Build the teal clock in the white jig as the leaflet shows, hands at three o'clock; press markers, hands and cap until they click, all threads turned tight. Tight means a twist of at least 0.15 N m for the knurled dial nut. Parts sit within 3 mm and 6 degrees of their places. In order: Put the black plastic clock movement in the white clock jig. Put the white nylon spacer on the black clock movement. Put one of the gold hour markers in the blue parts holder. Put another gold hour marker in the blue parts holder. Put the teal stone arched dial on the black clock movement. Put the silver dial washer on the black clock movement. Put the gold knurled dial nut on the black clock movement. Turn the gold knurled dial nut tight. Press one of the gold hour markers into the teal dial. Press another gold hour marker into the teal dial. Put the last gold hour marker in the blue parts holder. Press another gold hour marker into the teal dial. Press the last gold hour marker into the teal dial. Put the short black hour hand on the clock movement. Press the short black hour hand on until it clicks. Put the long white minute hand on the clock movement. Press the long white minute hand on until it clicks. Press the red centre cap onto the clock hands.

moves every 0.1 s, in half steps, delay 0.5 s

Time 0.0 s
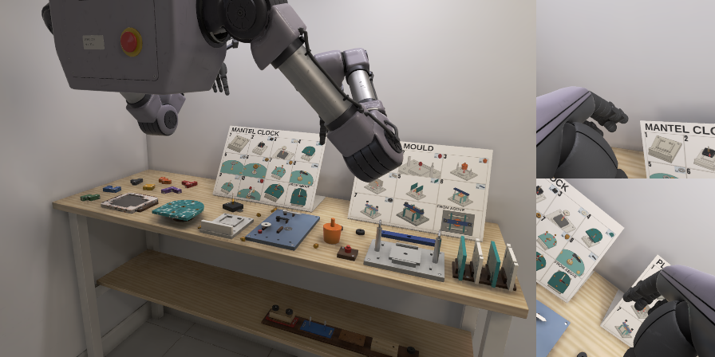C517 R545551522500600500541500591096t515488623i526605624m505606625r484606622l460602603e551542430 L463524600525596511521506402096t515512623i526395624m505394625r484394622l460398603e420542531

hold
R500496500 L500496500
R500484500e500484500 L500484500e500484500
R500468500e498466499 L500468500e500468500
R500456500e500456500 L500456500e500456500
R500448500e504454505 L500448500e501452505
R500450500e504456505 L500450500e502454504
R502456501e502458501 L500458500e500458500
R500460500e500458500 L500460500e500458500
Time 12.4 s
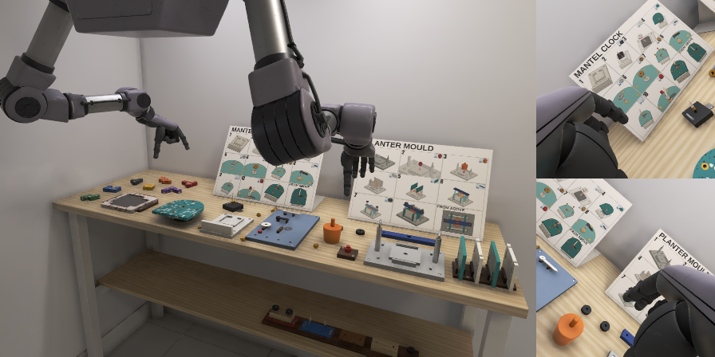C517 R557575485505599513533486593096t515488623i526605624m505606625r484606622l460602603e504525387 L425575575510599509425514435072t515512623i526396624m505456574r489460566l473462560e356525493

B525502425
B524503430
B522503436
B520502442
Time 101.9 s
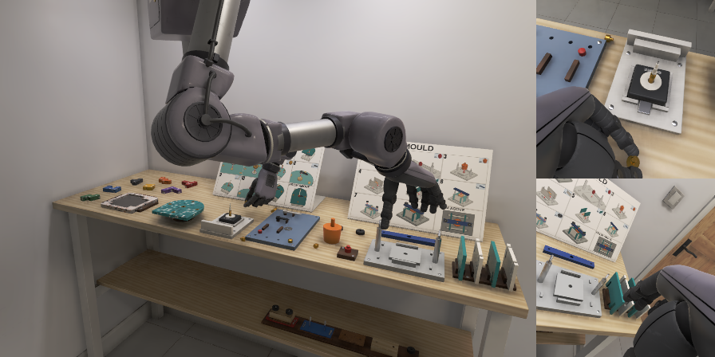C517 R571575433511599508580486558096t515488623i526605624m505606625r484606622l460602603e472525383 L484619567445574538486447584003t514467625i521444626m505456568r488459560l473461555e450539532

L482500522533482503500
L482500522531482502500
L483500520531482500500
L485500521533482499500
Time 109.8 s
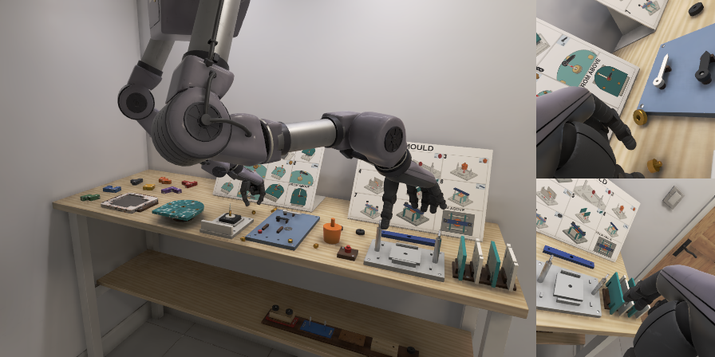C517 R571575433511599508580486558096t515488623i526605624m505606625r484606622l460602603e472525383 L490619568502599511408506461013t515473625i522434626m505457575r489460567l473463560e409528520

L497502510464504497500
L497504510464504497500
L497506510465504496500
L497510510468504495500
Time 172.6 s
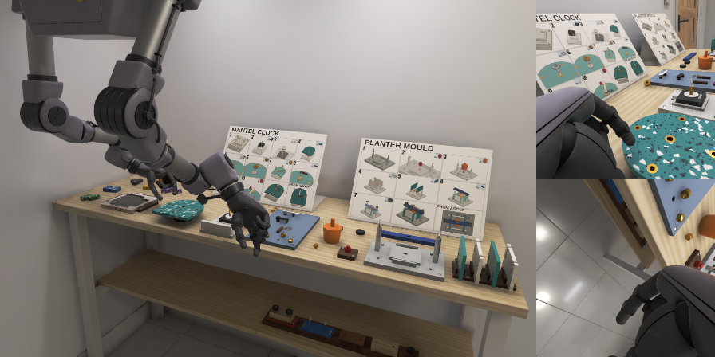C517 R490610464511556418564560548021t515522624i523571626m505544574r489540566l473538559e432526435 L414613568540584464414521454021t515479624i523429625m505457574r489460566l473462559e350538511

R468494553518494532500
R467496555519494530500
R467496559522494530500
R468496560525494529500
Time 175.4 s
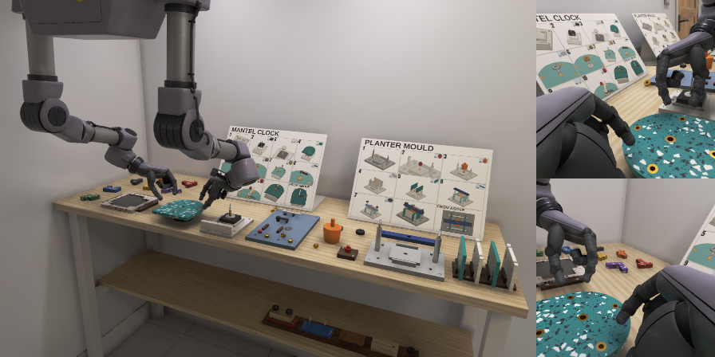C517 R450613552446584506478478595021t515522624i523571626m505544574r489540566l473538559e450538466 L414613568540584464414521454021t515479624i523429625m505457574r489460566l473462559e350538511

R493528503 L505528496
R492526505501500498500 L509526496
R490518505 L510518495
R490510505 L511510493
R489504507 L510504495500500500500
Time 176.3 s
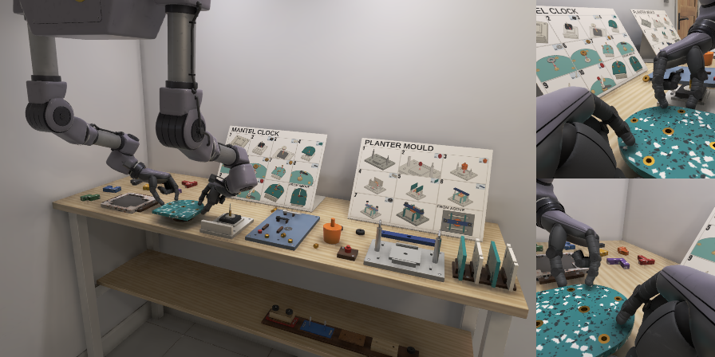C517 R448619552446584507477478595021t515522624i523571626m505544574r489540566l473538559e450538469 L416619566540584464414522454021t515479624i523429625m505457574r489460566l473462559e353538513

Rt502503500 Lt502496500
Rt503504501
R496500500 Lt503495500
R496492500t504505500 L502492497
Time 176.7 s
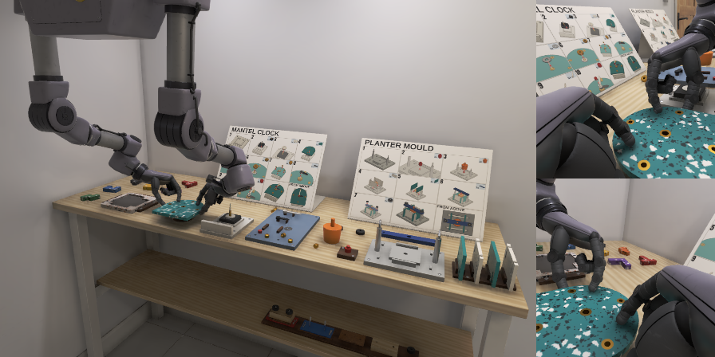C517 R446619554447584507477478595023t513519624i523571626m505544574r489540566l473538559e449538470 L418619566540584464414522454023t514481624i523429625m505457574r489460566l473462559e354538513

R494484499 L502482497t503494499
R495472501t504506499 L504472498t504494499
R496462502t505507499 L504464500t504493499
R496456502 L503456499t505492499
R495454501t505508499 L503452499
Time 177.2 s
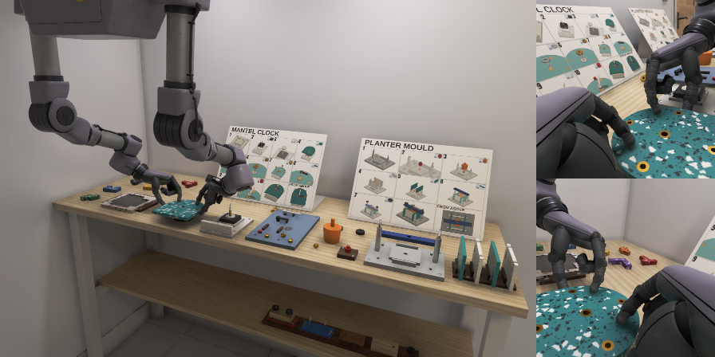C517 R446618554447584506477478595024t513519625i523571626m505544574r489540566l473538559e448538470 L418618566540584464414521454023t513481625i523429625m505457574r489460566l473462559e354538512

R496456502t505508499 L504456498t505492499
R497464501t505509499 L504464498t506491499
R496478502t506509499 L504478498
Lt506491499
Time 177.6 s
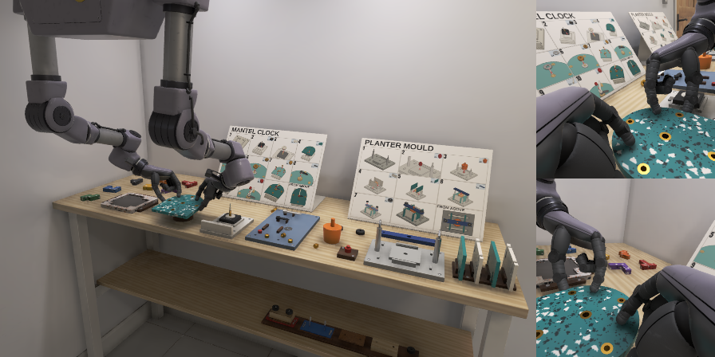C517 R446611553447585506477478595023t514519625i523571626m505544574r489540566l473538559e446538466 L418611566540584464414521455023t513481624i523429625m505457574r489460566l473462559e353538508

Rt506510499 Lt506490499
Rt506510498
B500499500
Rt506511498 Lt506489499 B501491500
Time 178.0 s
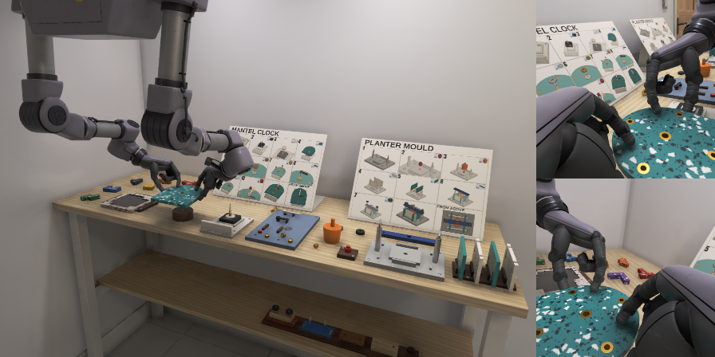C517 R446604553447585506477478595023t514520625i523571626m505544574r489540566l473538559e443537464 L418604566540584464414521455023t514480624i523429625m505457574r489460566l473462559e352537505

B502478500
Rt507511498 B503463500
Lt507489498 B503452500
B504443501
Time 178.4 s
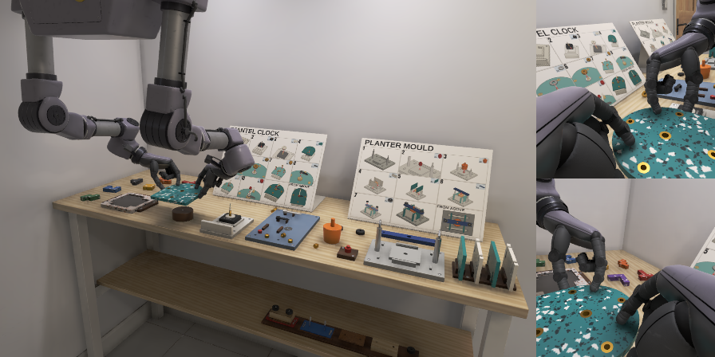C517 R446604553447584506477478595023t514520624i523571626m505544574r489540566l473538559e443537464 L418604566540584464413521455022t514480625i523429625m505457574r489460566l473462559e352537505

B505442501
Rt507511498 Lt507489498 B504446500
Ri500499499 B504452500
B503464500
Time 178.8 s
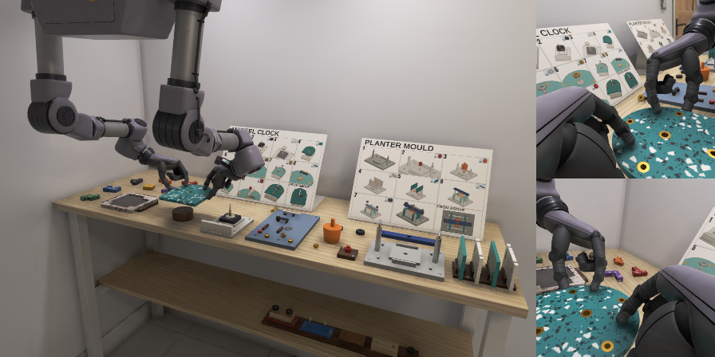C517 R459604549447584506477478595022t514521624i523572626m505544574r489540566l473538559e457537459 L431604561540584464413521455022t514479625i523429625m505457574r489460566l473462559e365537500

Rt507512499 B502478500
Rt505509499i500501500
Rt502507499i500497500
Rt501502500i500501501 Lt507489498
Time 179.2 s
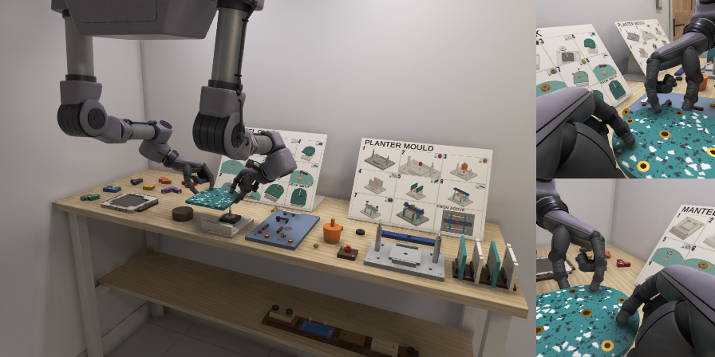C517 R482604540447585506476478595022t515521624i523571626m505544574r489540566l473538559e479537451 L453604553540584464413521455021t515478624i523429625m505457574r489460566l473462559e388537492

hold
Rt504504500
Rt505507500
Rt506509499 Lt505492498
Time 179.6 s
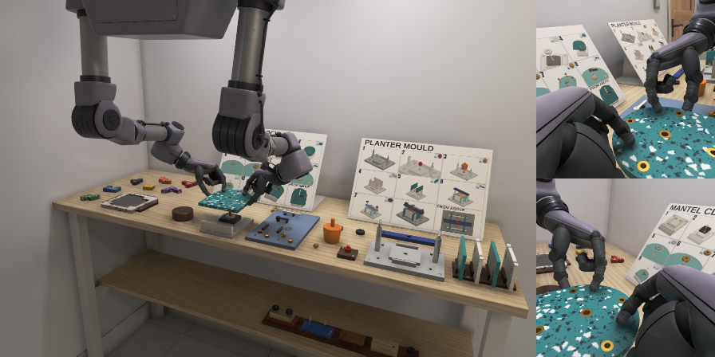C517 R486604539447584506477478595022t514520624i523571625m505544574r489540566l473538559e484537449 L458604551540584464413521455021t515478624i523429625m505457574r489460566l473462559e393537490

Rt507511499
Rt508512499
Rt508513499 Lt504493499
R496498502497500501500t508514499 L505502499497498498500
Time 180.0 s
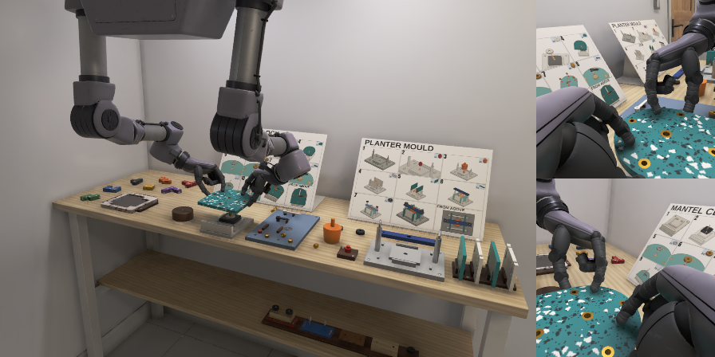C517 R486604539447584506477478595027t511516625i523571626m505544574r489540566l473538559e484537449 L458604551540584464414521455019t516476624i523429625m505457574r489460566l473462559e393537490

R496500507493498500500t508514498 L504506500491496495500
R496502511491496499500t508514498 L504512500489494496500
R496510511492498498500 L503518499490494497500t505492499
R496518507496500500500t507513498 L505522499t505492499
R493524503 L505524499
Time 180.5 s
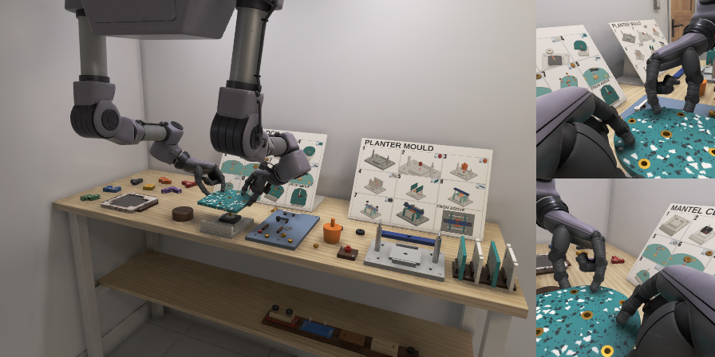C517 R486604539447585506477479595025t513517625i523571626m505544574r489540566l473538559e484537449 L458604551540584464414521455020t516477624i523429625m505457574r489460566l473462559e393537491

R495524504 L507522497
R493524503t507512498i500499500 L508522495
R490524501t506512498 L506524494
R492516502 L507516497
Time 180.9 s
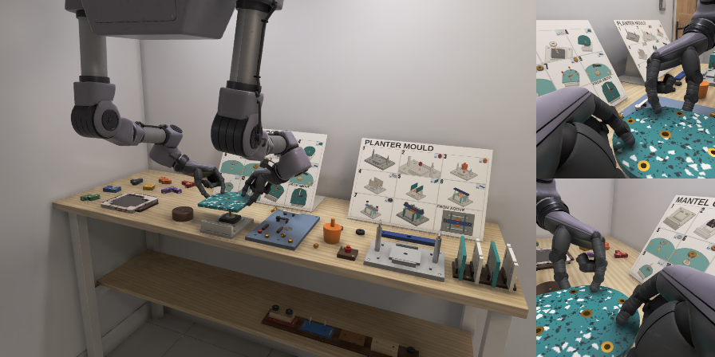C517 R487606540449586500474485595022t515520625i523571626m505544574r489540566l473538559e484538454 L458607551543581460415520451021t515479624i523429625m505457574r489460566l473462559e392538494

R491512504 L505512499t505490499
R493506503
Rt506512498
hold
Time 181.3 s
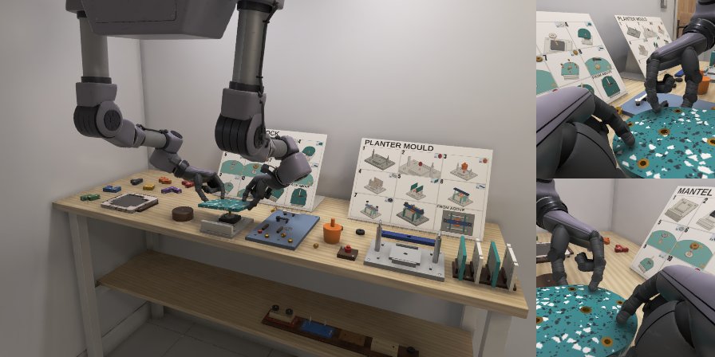C517 R487611540449586499473485595021t515522624i523571626m505544574r489540566l473538559e486538455 L458612551543581460415520451022t515479624i523429625m505457574r489460566l473462559e392538496

hold
Rt506511498
R491502504 L505502496t505490498
R491508504i500500499 L505508496
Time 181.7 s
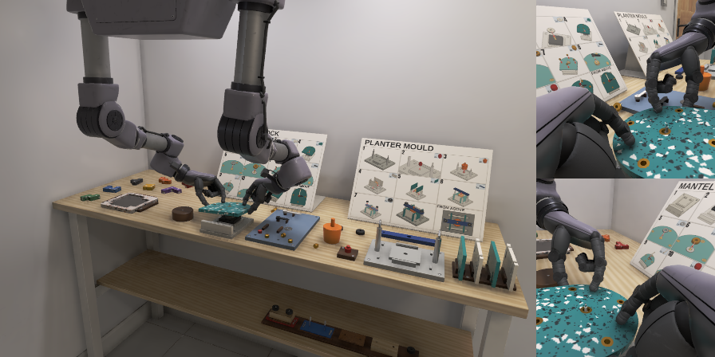C517 R487613540448586499473485595020t516522624i523571626m505544574r489540566l473538559e487538456 L458614552543581460415520451022t515479625i523429625m505457574r489460566l473462559e393538497

R491514504t506511498 L504514498
R489518503 L504516498
R492514502 L507512500t506490499
R492508502i500500501 L505508499
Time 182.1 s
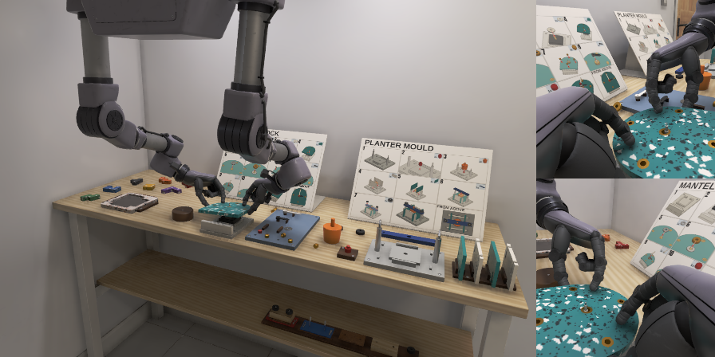C517 R487613540449586499473485595020t515522624i523571626m505544574r489540566l473538559e487538456 L458615551543581460415520451021t515478625i523429625m505457574r489460566l473462559e393538497

hold
hold
hold
R502496501t506512498 L497496501
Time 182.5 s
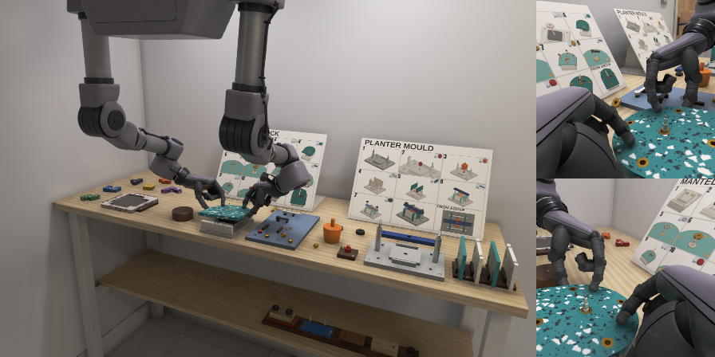C517 R487616540449586499473485595021t515521624i523571625m505544574r489540566l473538559e488538457 L458618551543581460415520451021t514478624i523428625m505457574r489460566l473462559e393538499

R509492496 L490490505
R510486495 L489484507t506492498
R508482495t503506499 L491480504
R504486498t501502500 Lt497505500
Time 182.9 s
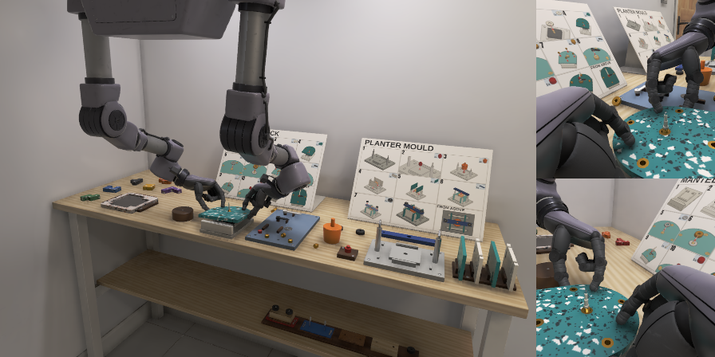C517 R487617540449586499473485595021t515522624i523571626m505544574r489540566l473538559e488538457 L458618551543581460415520451020t514478625i523429625m505457574r489460566l473462559e393538500

Rt496493501 L497496501t495508501
Rt495490502 Lt495508501
Lt497505501
R500498500 L498498499
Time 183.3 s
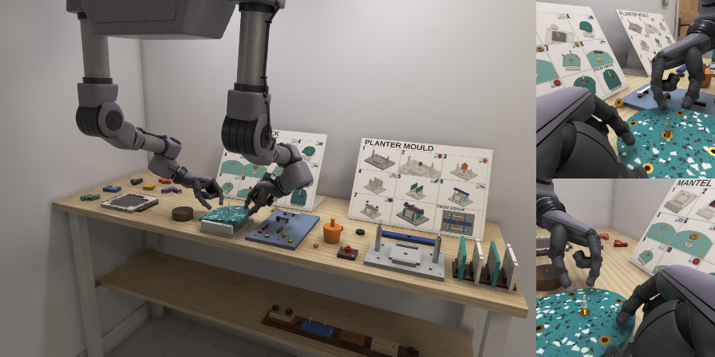C517 R489614539448585500474484595011t520532623i523571626m505544574r489540566l473538559e489538455 L456615552543581460416521450012t521469623i523429625m505457574r489460566l473462559e391538499

R505486499t499498500 L495484501
R509472496 L491470504
R510466495 L490466505
R508470495 L491470504
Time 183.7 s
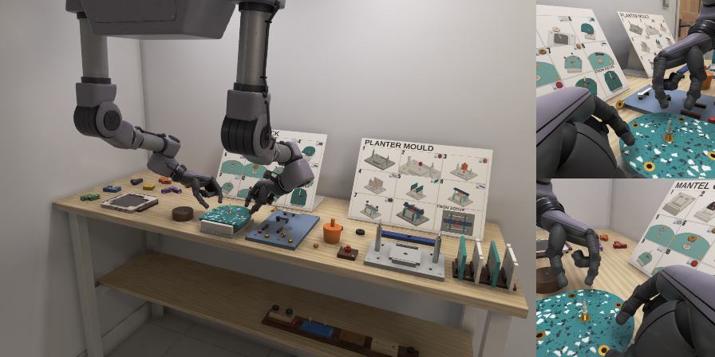C517 R489613539448585500474485595019t516523625i523571626m505544574r489540566l473538559e489538455 L456615553543581460416521450020t515478624i523429625m505457574r489460566l473462559e391538498

R505480499 L493482503
hold
L502498501
hold
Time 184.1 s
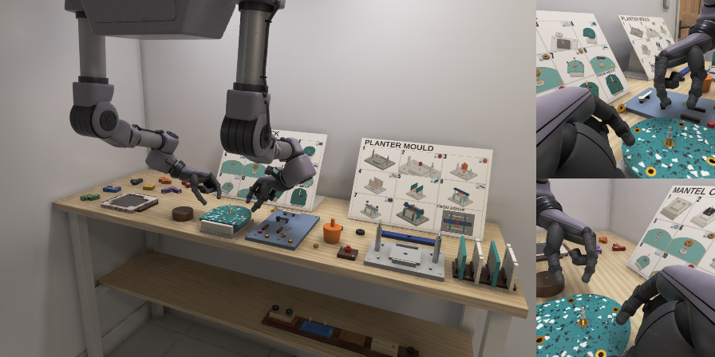C517 R491608538448585500474484595020t515522624i523571626m505544574r489540566l473538559e489538452 L454610553543581460416521450021t515478624i523429625m505457574r489460566l473462559e388538496

hold
Rt500496501i501505501
Rt500486502i502516502
Rt500475500i503526500
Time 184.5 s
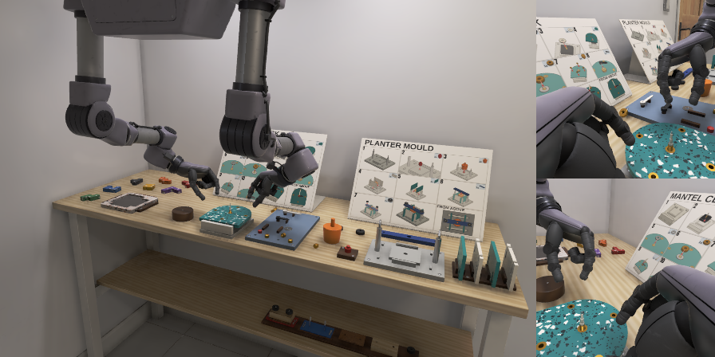C517 R491606538448585500474485595020t515522624i523571626m505544574r489540566l473538559e489538451 L453607554543581460416521450021t515478624i523429625m505457574r489460566l473462559e387538495

Rt500472498i503527498
Rt500478497i502519497
hold
Rt500496499
hold
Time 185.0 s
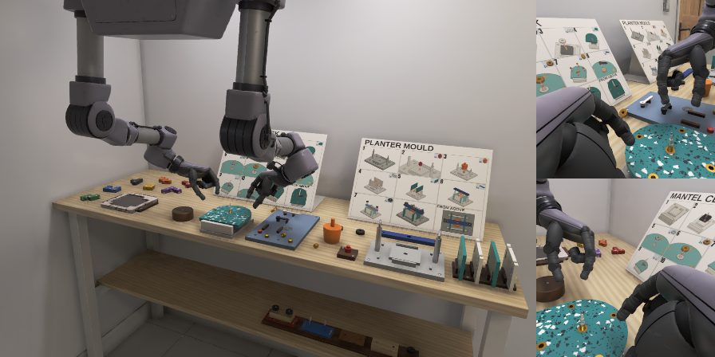C517 R491606538448585500474484595041t515509626i524586628m505544574r489540566l473538559e489538451 L454607554543581460416521450021t515478624i523429625m505457574r489460566l473462559e387538495

hold
R504502498501498498500t500502500i499496501
R509506496501494494500t500505501i499492501
R514508497502492492500t500508501i499490501
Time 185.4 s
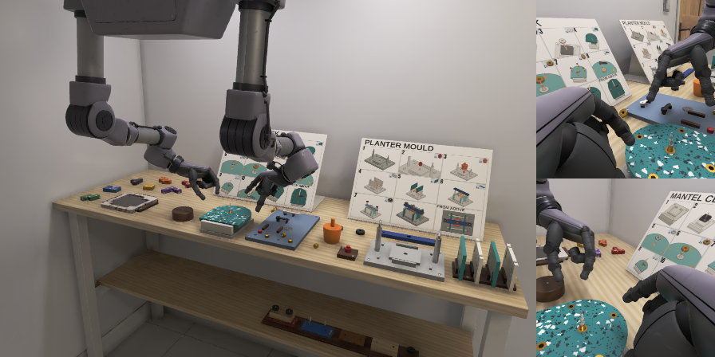C517 R491606538448585500474484595072t515488623i526605625m505544574r489540566l473538559e489538451 L454607554543581460416521450021t515478624i523429625m505457574r489460566l473462559e387538495

R516510496503492490500t500509501i499490500
R522512495504490489500t500510500i499490496
R525514494504488486500t500510496i499489491
R526516492504488486500t500511491i499490488
R527516490505486484500t500511487i499491488
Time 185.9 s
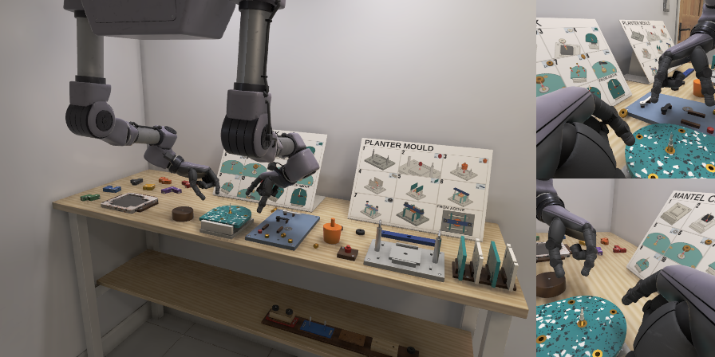C517 R493607537451587499470484594063t515493624i525597626m505544574r489540566l473538559e490538452 L454607554543581460416521450021t515478624i523429625m505457574r489460566l473462559e387538495

R528516491505486484500t500511487i499491492
R527516493505486484500t500510492i500496496
R528518491505486484500t500504497i500497499
R528518491505486484500t500503499i500497500
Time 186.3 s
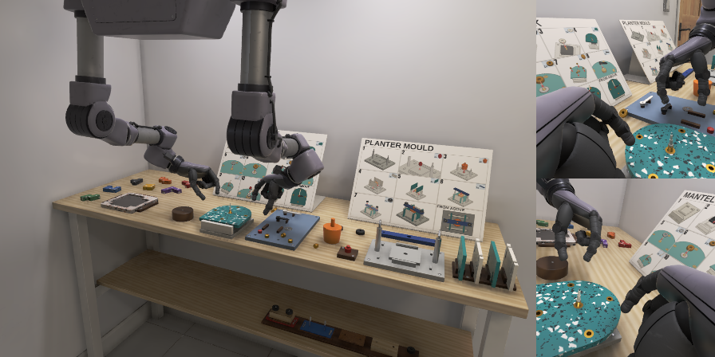C517 R498610536459591498461485591042t515506621i524582617m505544574r489540566l473538559e493538452 L454607554543581460416521450021t515478624i523429625m505457574r489460566l473462559e387538495

R528518491505486484500t500502500i500498500
R528516491506486483500t501506499i500495499m500500498r500500499l500500499
R528516491506486483500t500501500i500499500m500500501r500500501l500500501
R527518490505486484500t500503499i500496499m500500499r500500499l500500499
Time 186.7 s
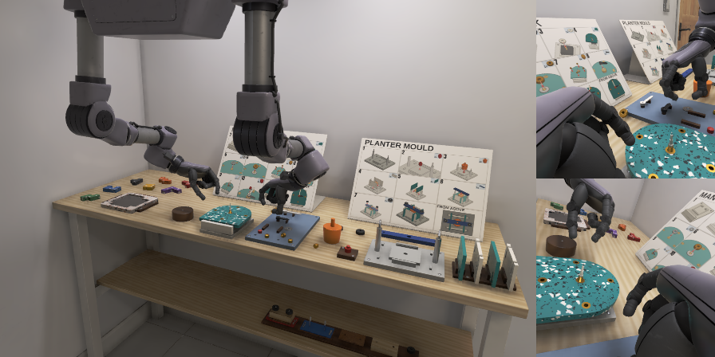C517 R505614534471596498450487586026t515518609i523575610m505544574r489540566l473538559e496538453 L454607554543581460416521450021t515478624i523429625m505457574r489460566l473462559e387538495

R526516492504486486500t499499500i500502500m500500501r500500501l500500501
R523514493504488486500t500499500
R520512493503490488500
R516512493502492489500
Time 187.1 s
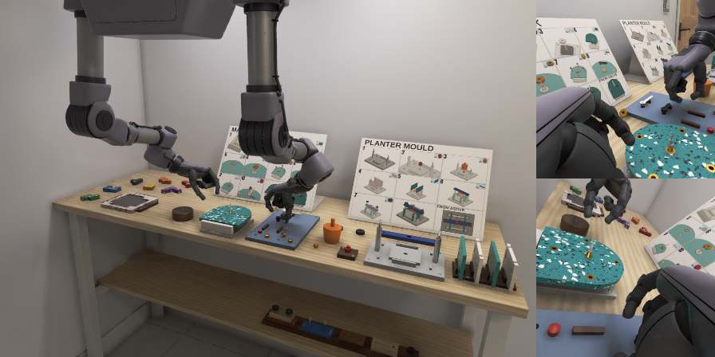C517 R512618532483598499440490579020t516522608i523570609m505544573r489540565l473538559e499538454 L454607554543581460416521450021t515478624i523429625m505457574r489460566l473462559e387538495

R514508497502494492500
R509506496501494494500
hold
hold
